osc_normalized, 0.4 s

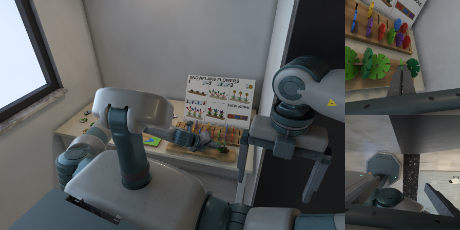R 185 -277 421, 0 0 -100, 0 -100 0, 128. L 671 -23 66, 66 -48 -57, 11 -70 71, 3. Base. Camera -216 -247 845, 74 40 -54, 44 -89 -5

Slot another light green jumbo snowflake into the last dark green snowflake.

[0.001, -0.002, -0.001, 0.000, 0.000, 0.000, -1.00, -0.002, 0.011, 0.008, -0.001, -0.009, 0.005, 0.71, 0.000, 0.000, 0.000]
